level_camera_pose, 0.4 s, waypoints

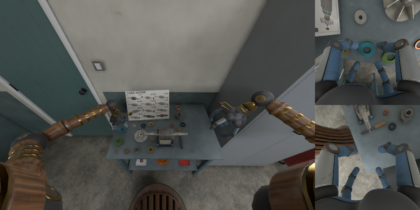R 395 609 380, -42 91 0, 84 39 38, 90, tips 0 -55 179, 55 0 179, 0 55 179, -54 0 179. L -327 828 521, 0 100 -1, 87 -1 -50, 79, tips 0 50 179, 50 0 179, 0 -50 179, -49 0 179. Base. Head 0 46. Camera 895, 0 72 69, 100 0 0
R599652345458591500584539538090t500500500i500500500m500500500r500500500 L418707380500600499587499450079t500500500i500500500m500500500r500500500 B500500500 E500500

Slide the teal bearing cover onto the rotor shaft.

L416720380500600500587500450080 E499501
